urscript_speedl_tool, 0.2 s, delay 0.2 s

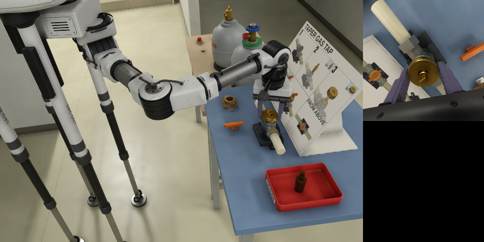R 227 688 814, 1 100 0, -95 1 31, 51. Base. Camera 784, -6 64 76, 100 10 0

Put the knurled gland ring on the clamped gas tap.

speedl(in_tool([0.000, 0.000, 0.000, 0.00, -0.01, 2.16]), a=5)
rq_move(159)
set_base([0.000, 0.000, 0.00])
